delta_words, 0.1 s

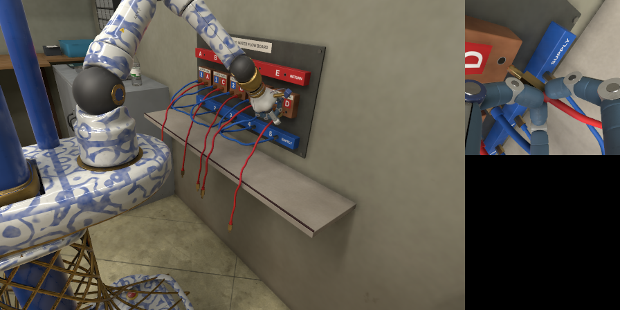R 170 333 943, 53 74 41, -58 67 -46, 6, tips 0 -8 126, 12 4 134, -12 2 134. Base. Camera 1314, 2 46 89, 100 -4 0

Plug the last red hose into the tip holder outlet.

R right 2 away 3 tipnear 3 ccw 2 tipleft 3 close 6t500499502i486495490m514497490 B500500500
